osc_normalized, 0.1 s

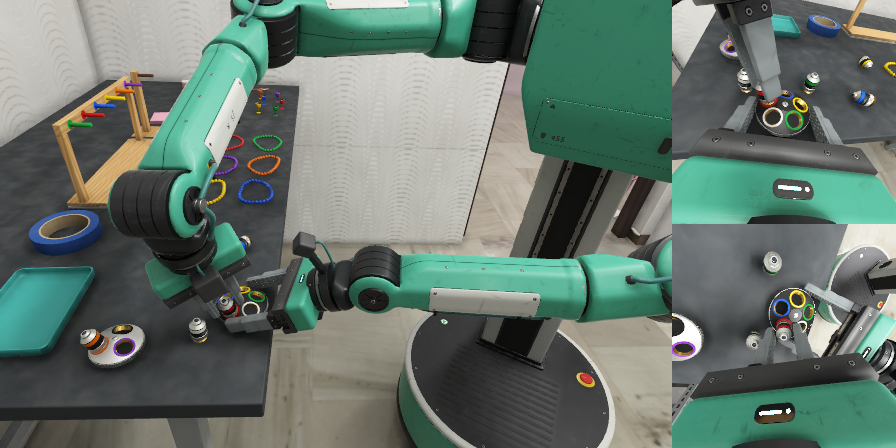R 626 -420 45, -33 -1 -94, -83 49 28, 27. L 590 -415 16, 32 -86 -40, -94 -35 1, 79. Camera 924 -87 471, -73 -39 -56, -50 87 4

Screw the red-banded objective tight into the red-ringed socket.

[0.001, 0.003, -0.004, 0.105, -0.002, 0.308, 0.35, 0.000, 0.000, 0.000, 0.000, 0.000, 0.000, -0.27]
